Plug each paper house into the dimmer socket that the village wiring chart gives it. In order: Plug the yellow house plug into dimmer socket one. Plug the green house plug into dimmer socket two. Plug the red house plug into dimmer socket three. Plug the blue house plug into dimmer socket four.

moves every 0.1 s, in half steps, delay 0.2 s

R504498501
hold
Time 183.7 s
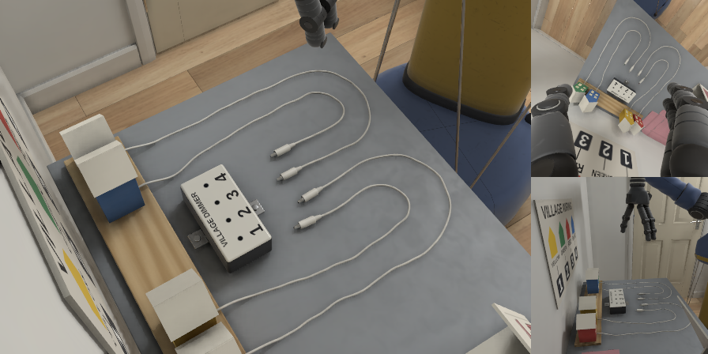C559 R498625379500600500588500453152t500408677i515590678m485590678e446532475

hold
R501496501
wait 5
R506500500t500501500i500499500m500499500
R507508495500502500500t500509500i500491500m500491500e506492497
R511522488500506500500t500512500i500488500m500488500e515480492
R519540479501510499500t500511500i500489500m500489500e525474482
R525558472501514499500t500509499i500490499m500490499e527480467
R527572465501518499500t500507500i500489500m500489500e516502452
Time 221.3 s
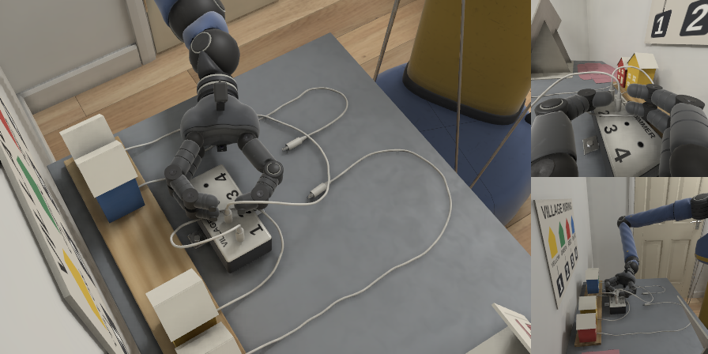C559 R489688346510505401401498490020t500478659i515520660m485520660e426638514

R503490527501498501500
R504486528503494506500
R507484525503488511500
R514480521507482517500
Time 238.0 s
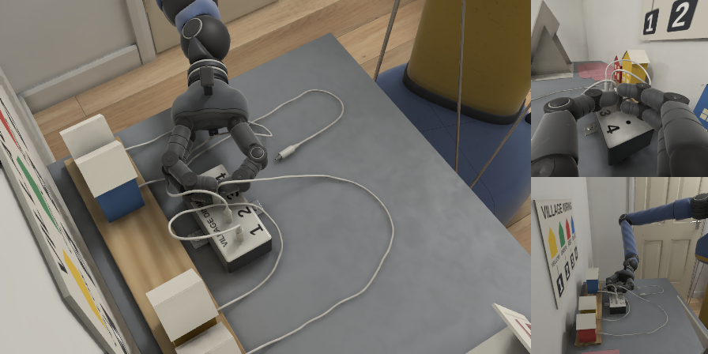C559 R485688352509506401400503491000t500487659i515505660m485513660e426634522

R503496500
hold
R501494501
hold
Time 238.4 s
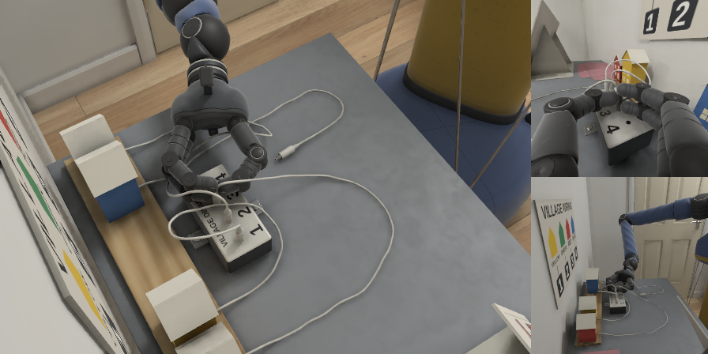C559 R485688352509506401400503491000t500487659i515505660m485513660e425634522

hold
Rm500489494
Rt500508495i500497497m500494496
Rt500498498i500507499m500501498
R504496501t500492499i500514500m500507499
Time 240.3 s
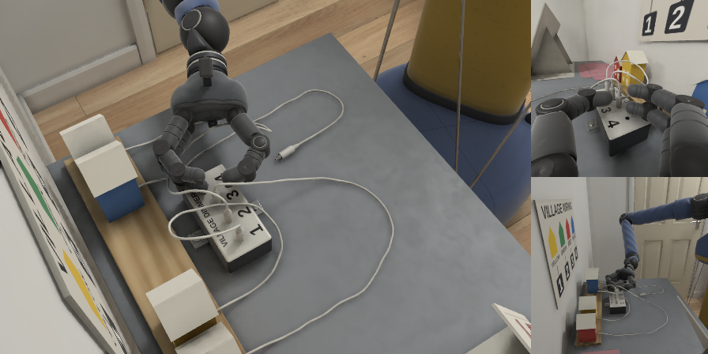C559 R485687356509506401400504491020t500478659i515520660m485520660e426633526

R512480522507478519500
R515480519510474522500e497450533
R518480516511472524500
R518480513510470525500
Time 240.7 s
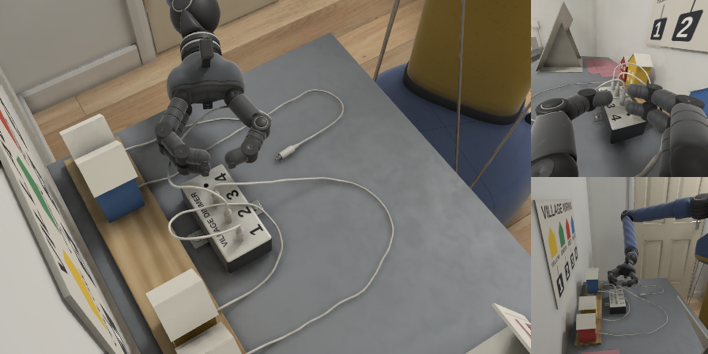C559 R487684362518511402402494481020t500478659i515520660m485520660e426627534

R516482515510470525500
R515486516511470524500
R518490516513472525500
R518494513511472526500
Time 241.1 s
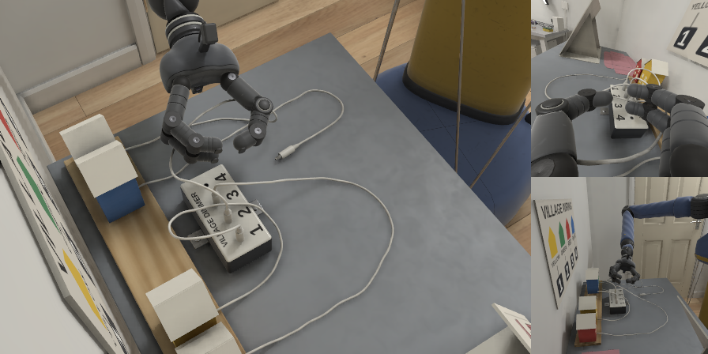C559 R490681365534521409410479461020t500478659i515520660m485520660e425618538

R518496513511470526500
R518498513511470524500
R518498513511472524500
R519498515511472526500
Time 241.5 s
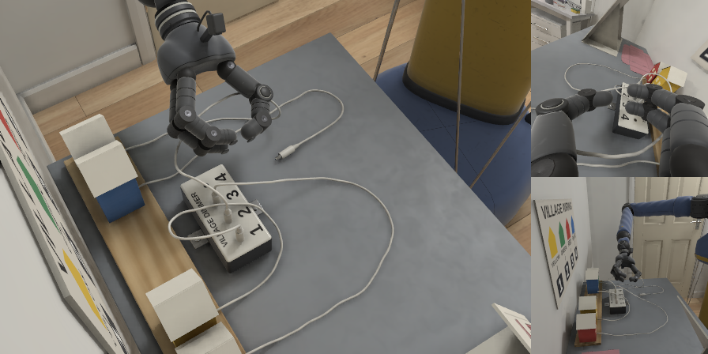C559 R494681369547535419425468443020t500478659i515520660m485520660e425613539

R520498513511472526500e492474464
R522498512511470526500
R520498513511470526500
R520500513513472525500
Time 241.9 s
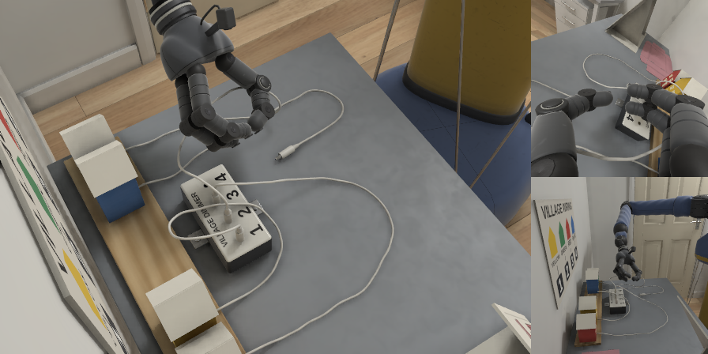C559 R497681372554549432444461427020t500478659i515520660m485520660e424609534

R520498513511472524500
R522498512511472526500
R522498512511472526500
R522498512511472526500
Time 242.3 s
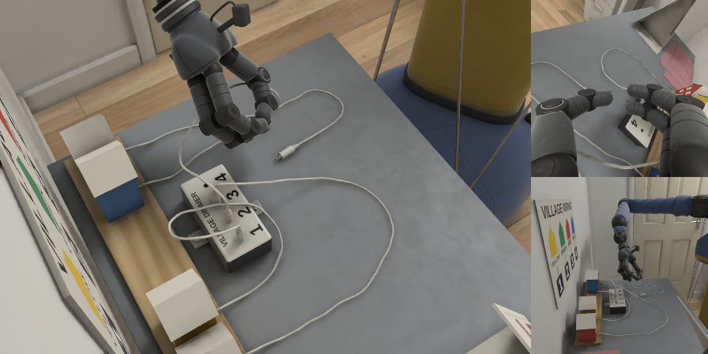C559 R501682375557563447467459415019t500478659i515520660m485520660e422604525

R522498512511470526500e498464431
R522502512511470526500e500458425
R520504510511472526500
R517508508511472526500
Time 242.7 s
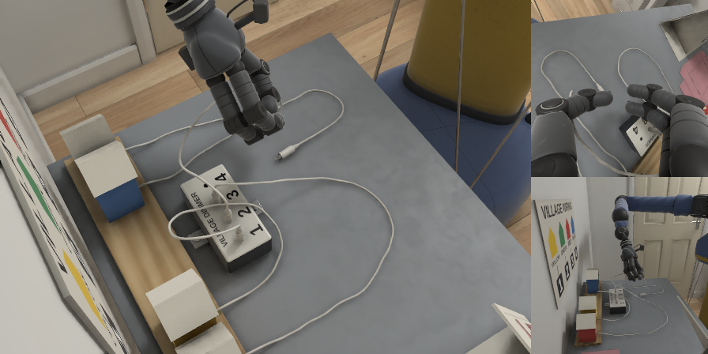C559 R505683378553577463493461408019t500478659i515520660m485520660e422598512

R516514506511472526500
R514516505511472526500
R516518503511472526500
R516520503511472526500e520462413
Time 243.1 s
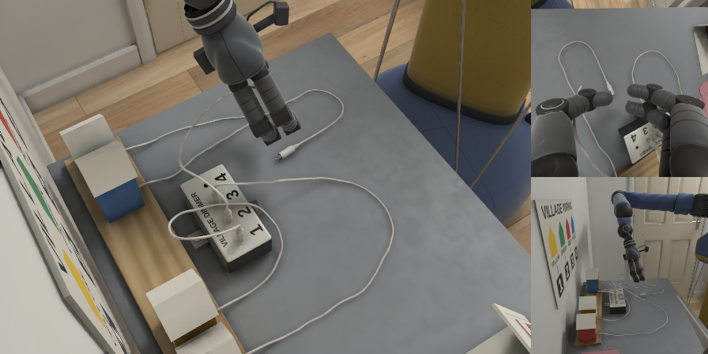C559 R508685381544587479518469407019t500478659i515520660m485520660e423591496

R514520505510472528500
R512518505508472526500
R513518504510472525500
R514520505510474525500
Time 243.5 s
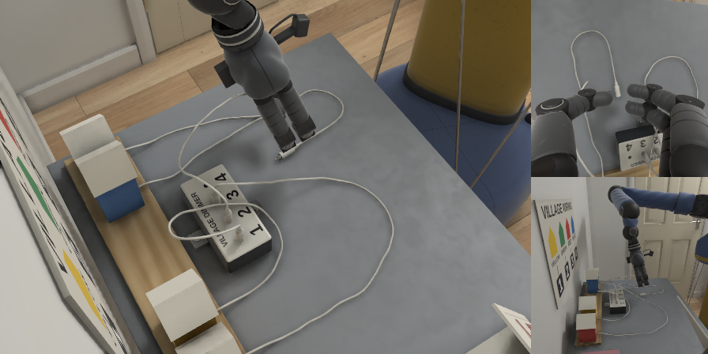C559 R510690382530595493541481411020t500478659i515520660m485520660e427584478

R513520504508476524500
R510516504507482517500
R507512504505488512500
R503506503
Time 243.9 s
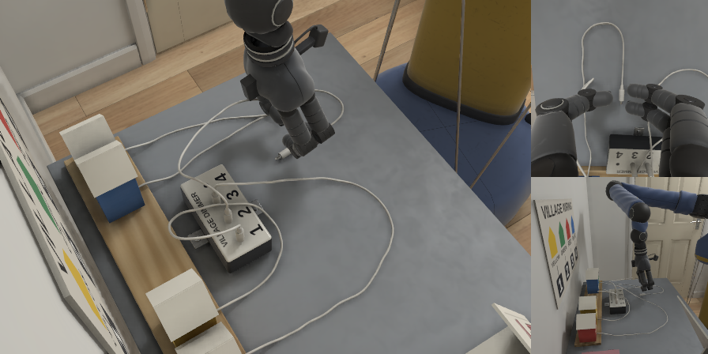C559 R511695383514599503560494420020t500478659i515520660m485520660e433579460

R504504501
hold
hold
hold
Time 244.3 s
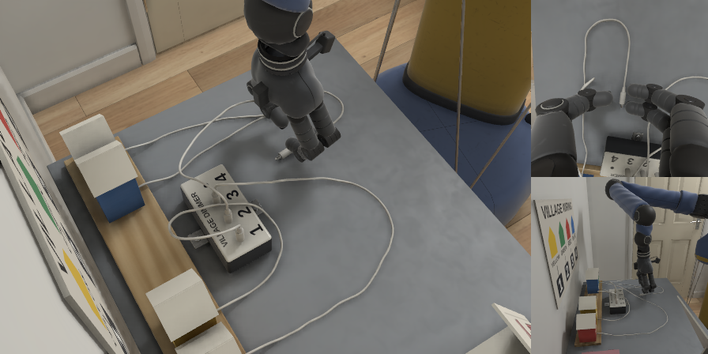C559 R512697384508599506564499423020t500478659i515520660m485520660e435578455

hold
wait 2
R504502498501496501500
R504508496501494501500
R505516491500492500500
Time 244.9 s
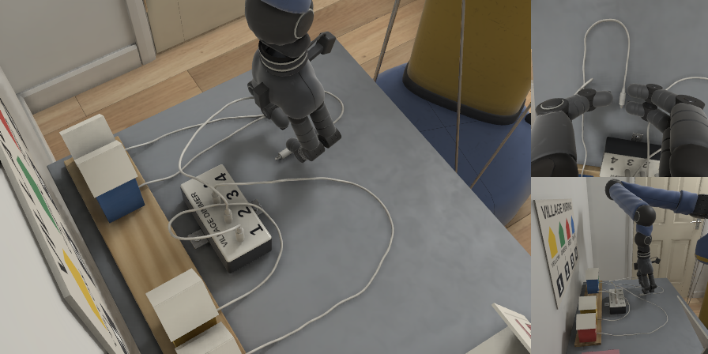C559 R512697384508599506564499423020t500478659i515520660m485520660e435578455

R505522491499490501500
R505522494499492501500e506508484
R506518497499494501500
R503514500
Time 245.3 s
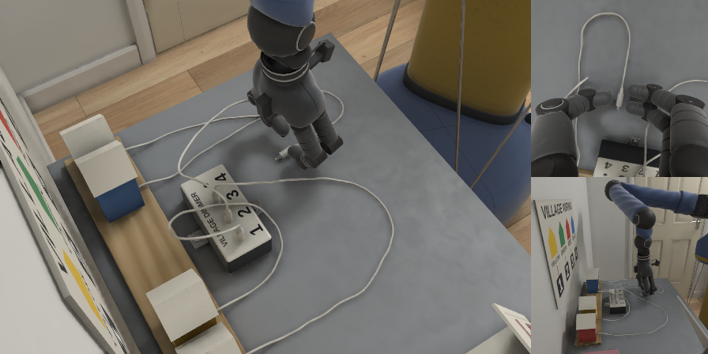C559 R512701382508599507568500427020t500478659i515520660m485520660e436580451

R501512501
R501508501
R501506501
hold
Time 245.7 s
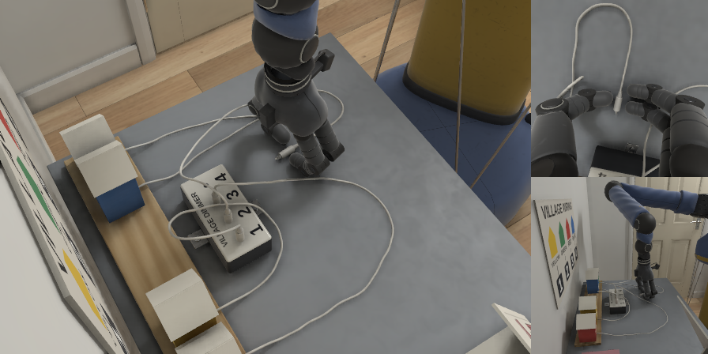C559 R512705382507600507570500429020t500478659i515520660m485520660e437581450

R501502501
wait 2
Rt500505500i500495500m500496501
hold
Rt500505500
